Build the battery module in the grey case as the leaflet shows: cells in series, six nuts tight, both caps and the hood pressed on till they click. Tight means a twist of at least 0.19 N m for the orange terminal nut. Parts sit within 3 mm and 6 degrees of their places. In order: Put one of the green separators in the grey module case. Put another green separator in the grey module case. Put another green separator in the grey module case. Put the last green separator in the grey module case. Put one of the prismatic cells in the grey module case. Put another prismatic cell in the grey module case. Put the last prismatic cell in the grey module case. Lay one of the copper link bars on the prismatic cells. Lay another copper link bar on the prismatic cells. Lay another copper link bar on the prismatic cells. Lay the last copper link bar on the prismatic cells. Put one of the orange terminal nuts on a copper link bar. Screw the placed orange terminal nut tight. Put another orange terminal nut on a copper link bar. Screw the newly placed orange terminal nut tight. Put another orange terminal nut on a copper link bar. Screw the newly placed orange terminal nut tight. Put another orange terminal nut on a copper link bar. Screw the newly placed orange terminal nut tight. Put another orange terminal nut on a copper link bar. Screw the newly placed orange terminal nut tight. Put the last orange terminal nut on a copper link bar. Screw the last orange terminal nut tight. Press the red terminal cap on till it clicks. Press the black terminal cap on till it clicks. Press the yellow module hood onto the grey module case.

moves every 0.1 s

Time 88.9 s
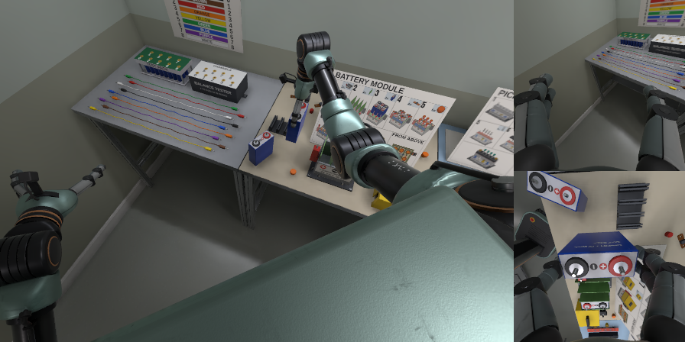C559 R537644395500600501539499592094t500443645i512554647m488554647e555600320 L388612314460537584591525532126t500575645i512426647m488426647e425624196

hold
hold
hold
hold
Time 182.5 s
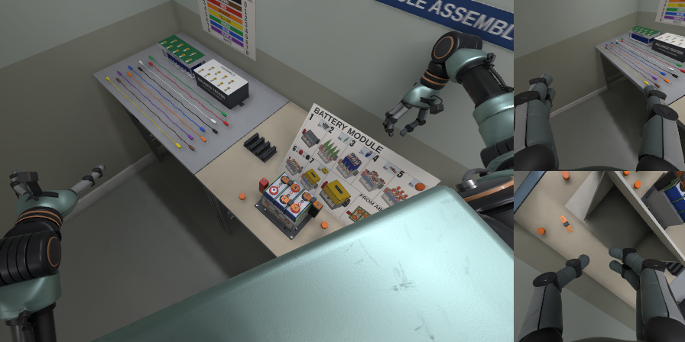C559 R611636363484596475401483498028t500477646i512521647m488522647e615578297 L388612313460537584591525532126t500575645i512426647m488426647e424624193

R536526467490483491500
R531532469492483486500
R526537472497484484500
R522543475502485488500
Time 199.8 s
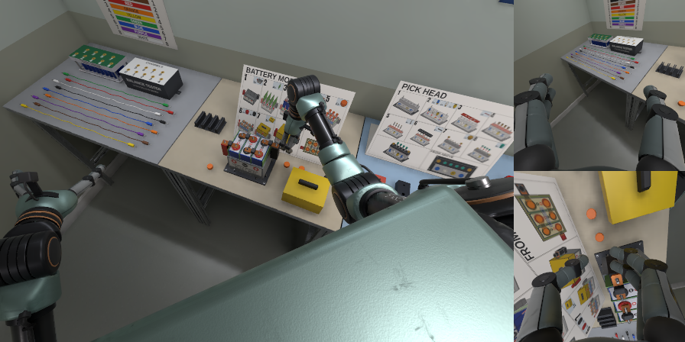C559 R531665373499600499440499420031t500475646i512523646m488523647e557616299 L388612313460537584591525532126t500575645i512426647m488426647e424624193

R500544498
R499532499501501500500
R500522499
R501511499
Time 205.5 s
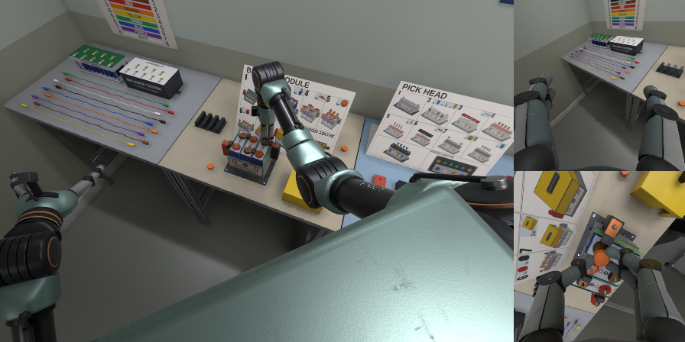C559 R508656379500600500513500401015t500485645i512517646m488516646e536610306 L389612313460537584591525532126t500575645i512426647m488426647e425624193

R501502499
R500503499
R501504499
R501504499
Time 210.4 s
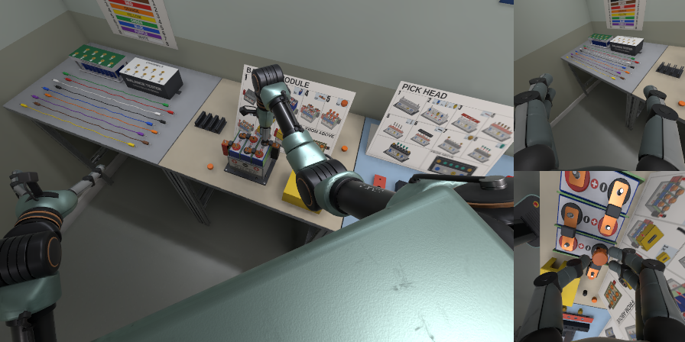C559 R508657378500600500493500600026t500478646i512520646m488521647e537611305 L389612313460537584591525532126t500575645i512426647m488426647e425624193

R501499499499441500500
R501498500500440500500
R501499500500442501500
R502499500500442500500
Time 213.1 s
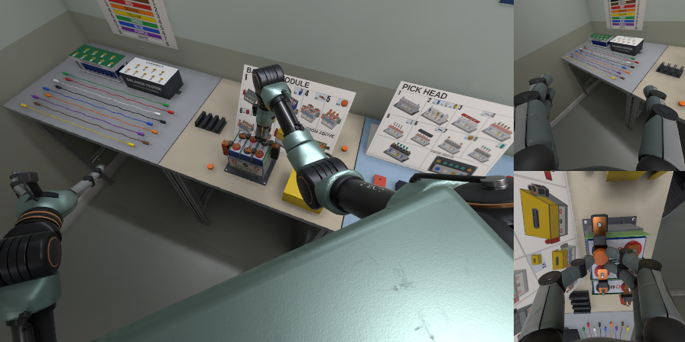C559 R508658379500600500452500412014t500484645i512517646m488515646e537610305 L389612313460537584591525532126t500575645i512426647m488426647e425624193

R502500498500559500500
R501500498500559500500
R501500498500559500500
R501500498500560500500
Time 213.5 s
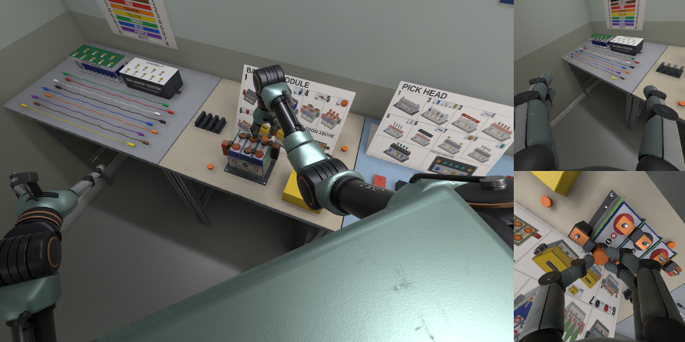C559 R508658379500600500403500478014t500484645i512517646m488515646e537610305 L389612313460537584591525532126t500575645i512426647m488426647e425624193

R501499498500560500500
R500499498500560500500
R500500498500559500500
R500500498500560500500
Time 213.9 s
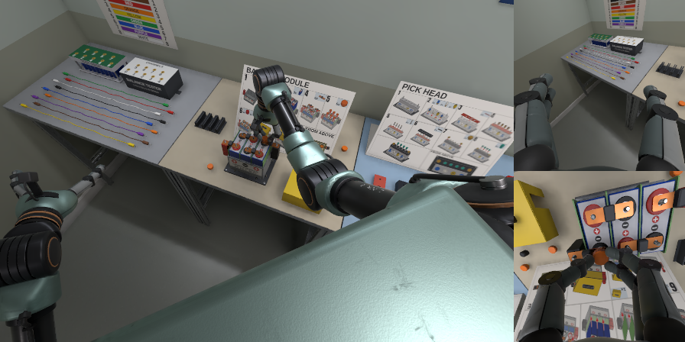C559 R508658379500600500420500560014t500484645i512517646m488514646e537610305 L389612313460537584591525532126t500575645i512426647m488426647e425624193

R499499498500560500500
R499499499500559501500
R499500499500559501500
R499500499500558500500
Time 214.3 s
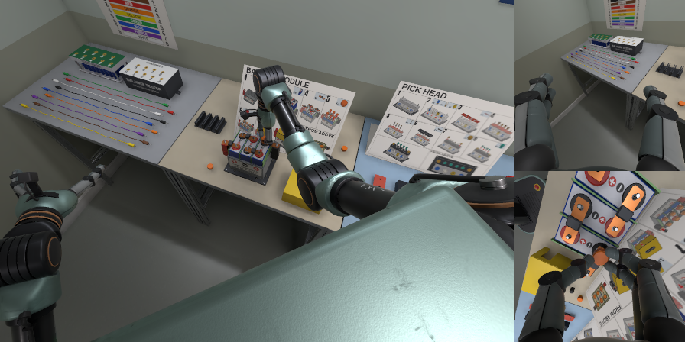C559 R508658378500600500491500600014t500484645i512516646m488514646e537611305 L388612313460537584591525532126t500575645i512426647m488426647e425624193

R499500500500559500500
R499499500500560500500
R499499501501561500500
R500500501501559499500
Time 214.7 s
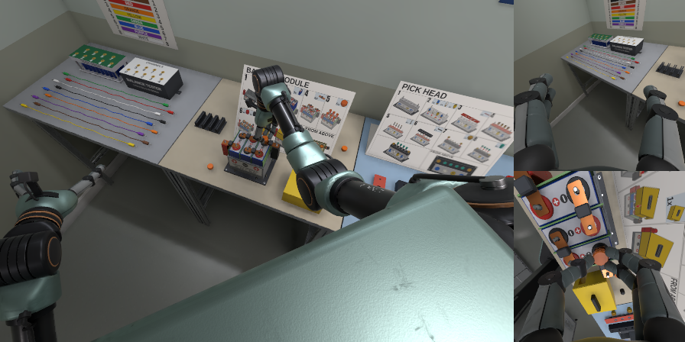C559 R507658378500600500570500572014t500484645i512516646m488514646e537610305 L388612313460537584591525532126t500575645i512426647m488426647e425624194

R500500501500560500500
R500500501500560500500
R501500501500559500500
R501500501501558500500
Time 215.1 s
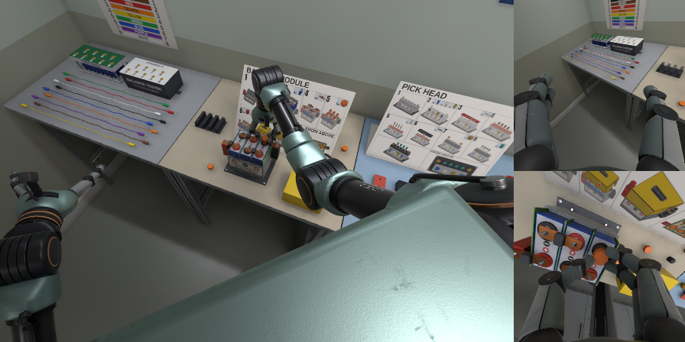C559 R507658379500600500600500495014t500484645i512516646m488514646e536610305 L388612313460537584591525532126t500575645i512426647m488426647e425624194

R501499501501560500500
R502500501500560499500
R502500501500559500500t500508497i500493498
R502499501500526500500t500504499i500497499m500497499
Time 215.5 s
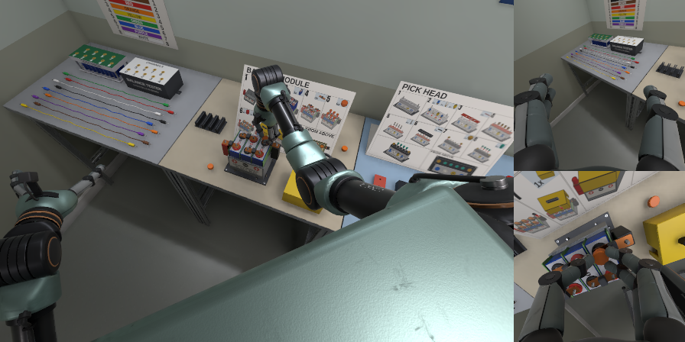C559 R507658379500600500565500424014t500484645i512516646m488515646e537610305 L389612313460537584591525532126t500575645i512426647m488426647e425624193

R502499500500480500500t500499500i500501500m500501500
R501498499500450500500t500498500i500502500m500502500
R501497499500441500500t500497500i500503500m500503500
R501497499500439500500t500497500i500503500m500503500
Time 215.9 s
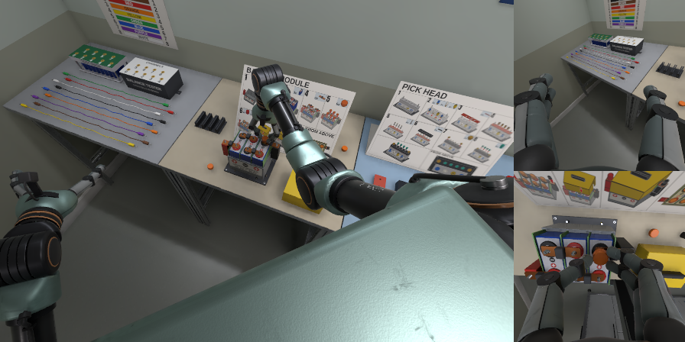C559 R507657379500600500598500482020t500481645i512519646m488517647e536610305 L389612313460537584591525532126t500575645i512426647m488426647e425624193

R501498499500441500500i500501500m500503500
R501499498500441500500t500498500m500503500
R501499497500441500500i500501500
R501499498500441501500t500499500
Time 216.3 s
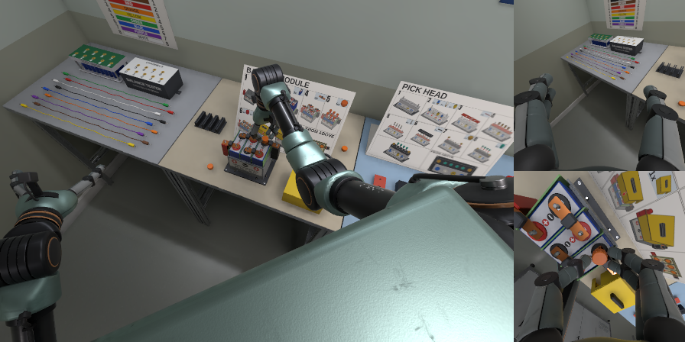C559 R508657378500600500578500562024t500479645i512520647m488520647e536610305 L389612313460537584591525532126t500575645i512426647m488426647e425624193

R501499498500440501500t500499500
R502499499500441500500
R502499499500441500500
R501499499500440500500
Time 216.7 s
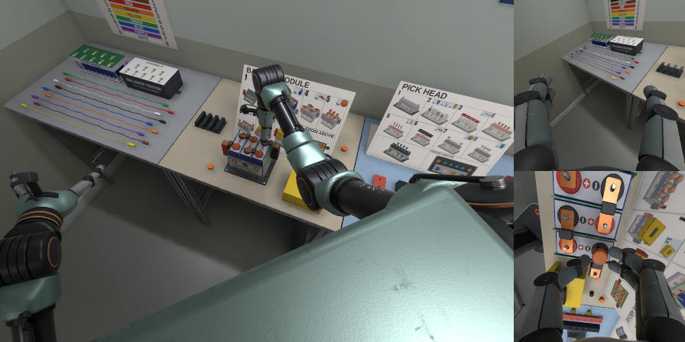C559 R508657378500600500504500600025t500478646i512521647m488520647e537610305 L389612313460537584591525532126t500575645i512426647m488426647e425624193

R501499499500441500500
R501499499500441500500
R501499500500440500500
R501498500500441500500
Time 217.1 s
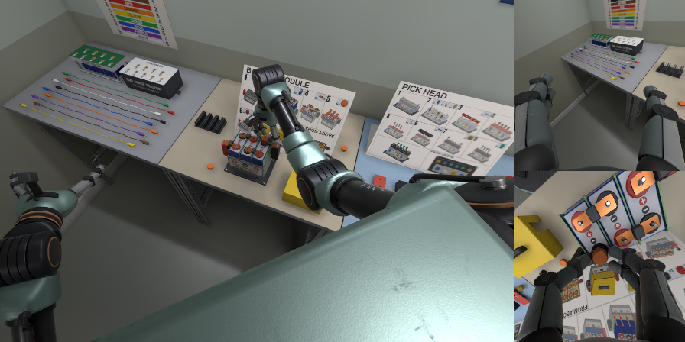C559 R508657378500600500427500568025t500478646i512521647m488520647e537610305 L389612313460537584591525532126t500575645i512426647m488426647e425624193

R501498500500440500500
R501499500500441501500
R501499500500441501500
R501499500500441500500
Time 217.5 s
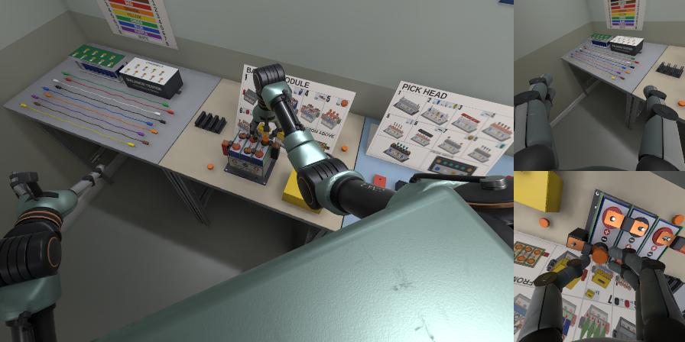C559 R508657379500600500400500491025t500478646i512521647m488520647e537610305 L389612313460537584591525532126t500575645i512426647m488426647e425624193

R501499499500441500500
R500499499500440500500
R500500499500441500500
R500501499500440500500
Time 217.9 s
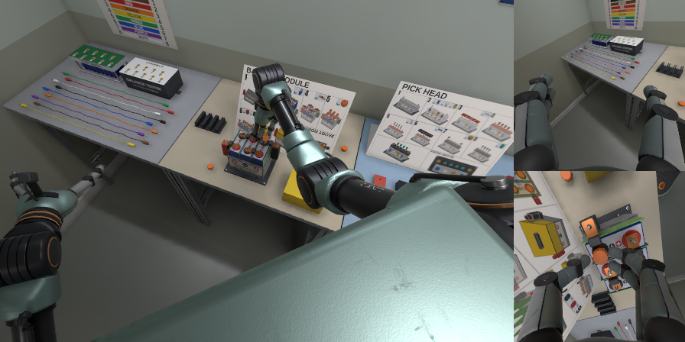C559 R508657379500600500442500419025t500478646i512521647m488520647e537610305 L389612313460537584591525532126t500575645i512426647m488426647e425624193

R500502499500441500500t500505500i500495500m500495500
R500501499500441500500
R500500499500451500500t500505500i500495500m500495500
R500499499501474500500i500495500m500495500
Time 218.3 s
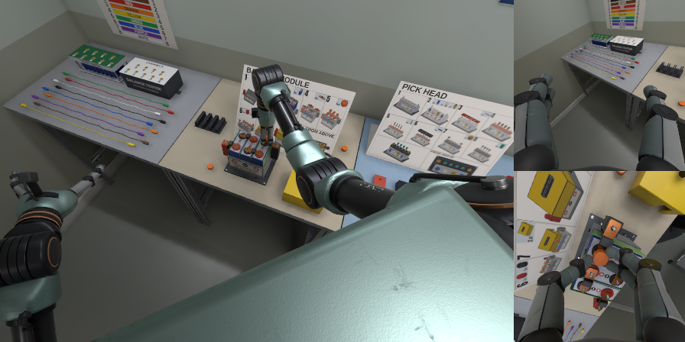C559 R508658379501600500512500401018t500482646i512517647m488516647e536610305 L389612313460537584591525532126t500575645i512426647m488426647e425624193

R501499499501492500500i500499500m500499500
Rt500505498i500496498m500497498
Rt500509496i500494497m500495497
R501500500500511500500t500510496i500492497m500493497
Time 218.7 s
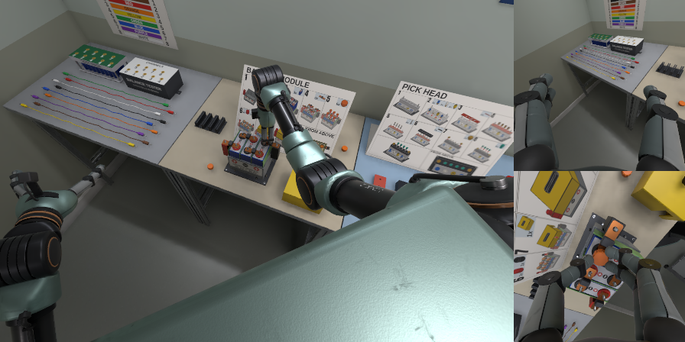C559 R508658379501600500513500401015t500484645i512516646m488515646e537610305 L389612313460537584591525532126t500575645i512426647m488426647e425624193

R501499499500533500500
R502499499500551500500t500506498i500495499m500495499
R502499499500558501500
R501499499500559501500t500508497i500494498m500494498
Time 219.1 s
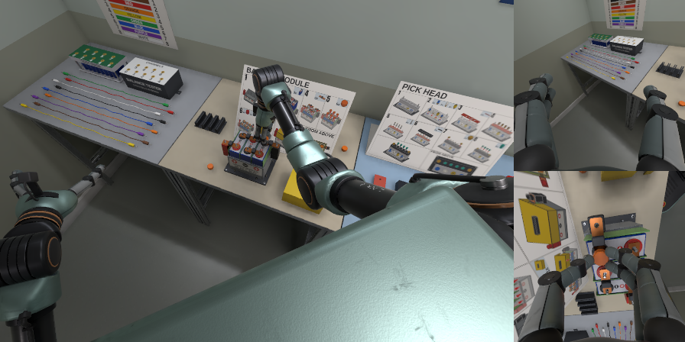C559 R508658379500600500445500417015t500484645i512516647m488516647e537610305 L389612313460537584591525532126t500575645i512426647m488426647e425624193

R501500498500558500500t500509497i500493498m500492498
R501500498500559500500
R501499498500560500500
R501499499500560500500
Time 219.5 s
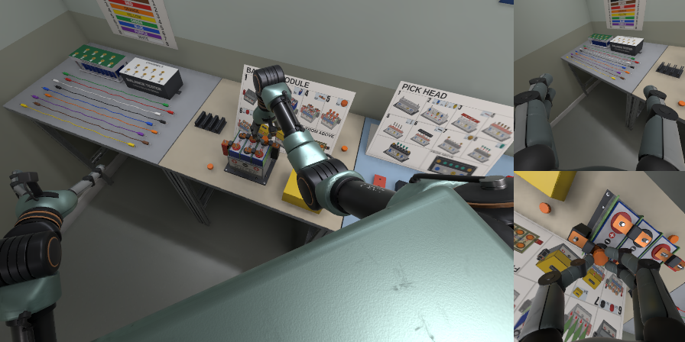C559 R508658379500600500401500487014t500484645i512516647m488515647e537610305 L389612313460537584591525532126t500575645i512426647m488426647e425624193

R500500499500559500500
R500500499500559500500
R500500499500559500500
R500500499500560500500
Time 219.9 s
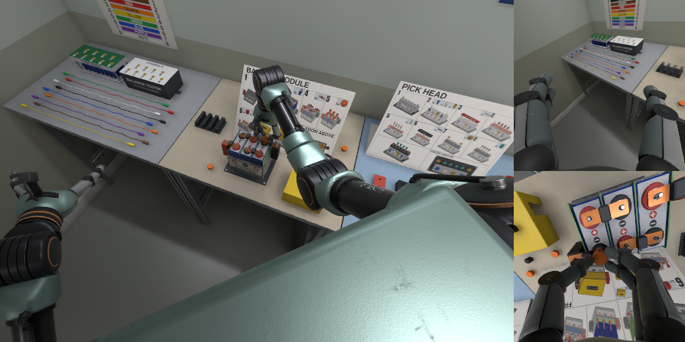C559 R508658379500600500425500566014t500484645i512515647m488515647e537610305 L388612313460537584591525532126t500575645i512426647m488426647e425624193

R500500499500559500500
R500500499500560500500
R500500499500559500500
R500500499500559500500
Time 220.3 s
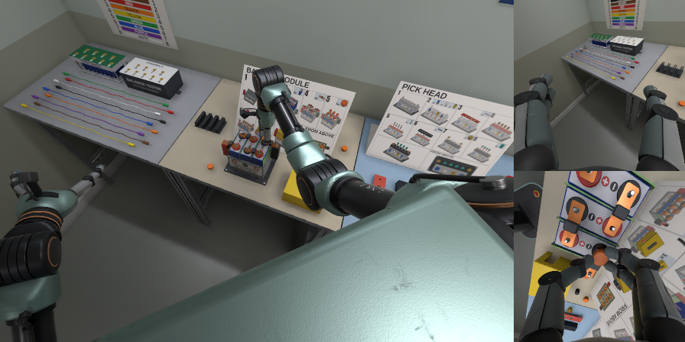C559 R508658378500600500500500600014t500484645i512515646m488515647e537610305 L388612313460537584591525532126t500575645i512426647m488426647e425624193

R500499500500559500500
R500499500501560500500
R500500500501560500500
R500500500500560500500
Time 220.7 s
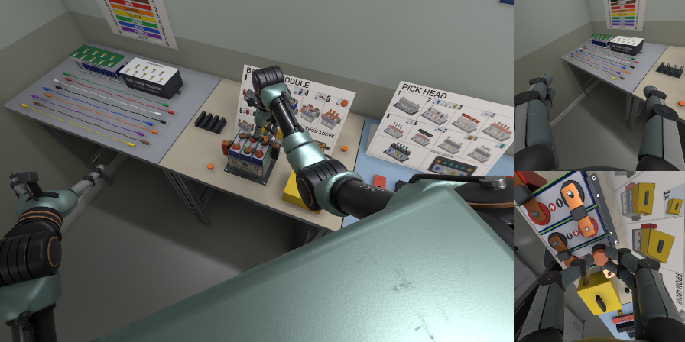C559 R507658378500600500575500566014t500484645i512515646m488515647e537611305 L389612313460537584591525532126t500575645i512426647m488426647e425624193

R500500500500560500500
R501500500500560500500
R501500500500559500500
R501500500500558500500
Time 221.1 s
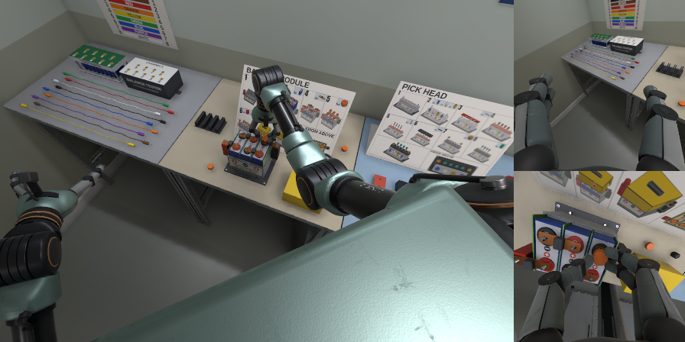C559 R507658379500600500599500486014t500484645i512515646m488515647e537610305 L389612313460537584591525532126t500575645i512426647m488426647e425624193

R501500500500560500500
R501500500500560500500
R501499500500549499500t500506497i500495498m500496498
R501499500500507499500t500502499i500499499m500499499
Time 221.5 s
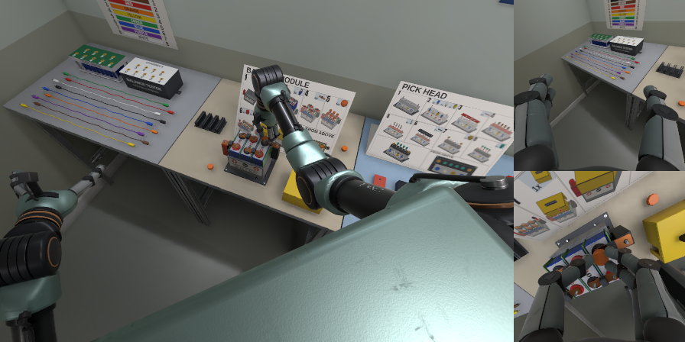C559 R507658379500600500565500424015t500484645i512515646m488515647e536610305 L388612313460537584591525532126t500575645i512426647m488426647e425624193

R501499499500466500500t500499500i500501500m500501500
R501497499500445501500t500498500i500502500m500502500
R501496499500441501500t500496500i500503500m500503500
R501497499500440500500t500496500i500504500m500504500
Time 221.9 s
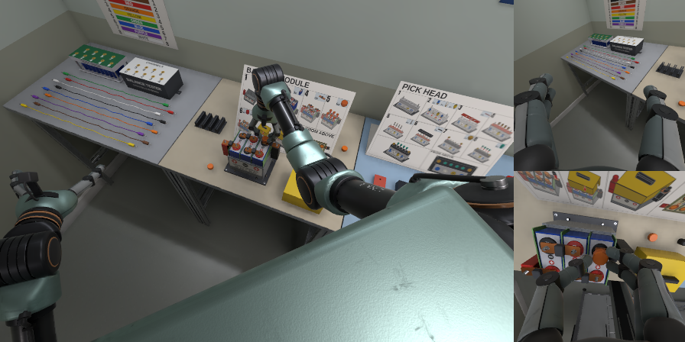C559 R508657379500600500600500491020t500481645i512518647m488518647e537610305 L389612313460537584591525532126t500575645i512426647m488426647e425624193

R501498498500440500500t500497500m500504500
R500499497500441500500
R500499498500440500500
R501499498500440500500
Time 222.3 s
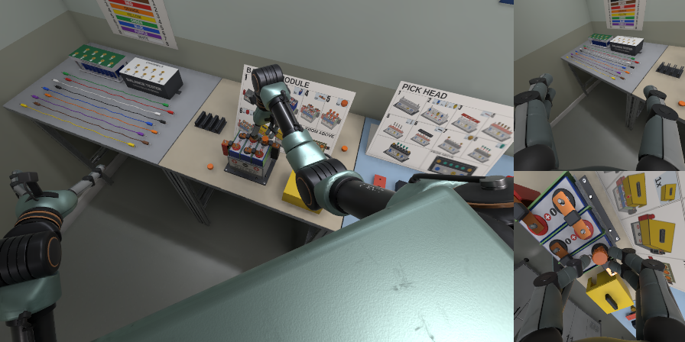C559 R508657378500600500572500569026t500478645i512521647m488521647e536610305 L389612313460537584591525532126t500575645i512426647m488426647e425624193

R501498499500441501500
R502499499500441501500
R502499499500441500500
R502499499500442500500
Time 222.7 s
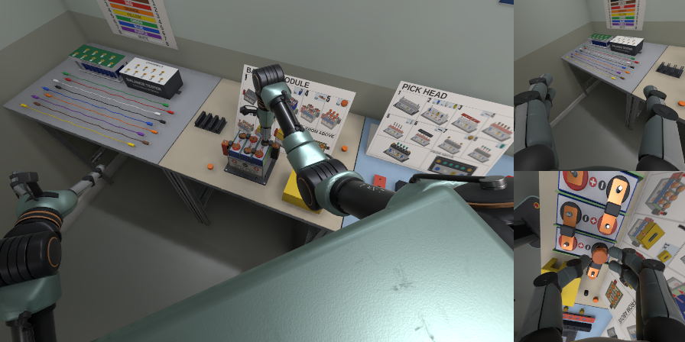C559 R508657378500600500496500600026t500478645i512521647m488521647e537610305 L389612313460537584591525532126t500575645i512426647m488426647e425624193

R501499499500442500500
R501499499500441500500
R501499499500439500500
R501499500500439500500
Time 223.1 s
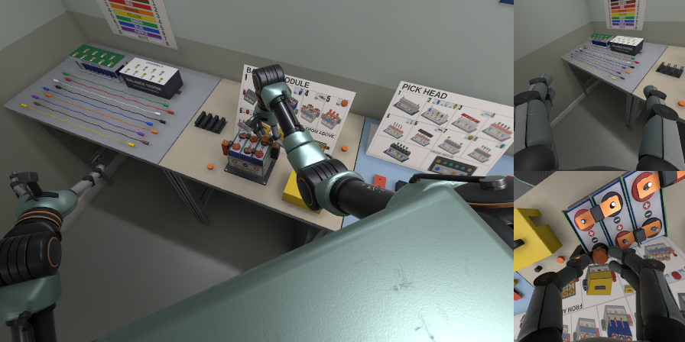C559 R508657378500600500421500562026t500478645i512521647m488521647e537610305 L389612313460537584591525532126t500575645i512426647m488426647e425624193

R501499500500440500500
R501499500500442500500
R501499500500441500500
R501499500500441500500
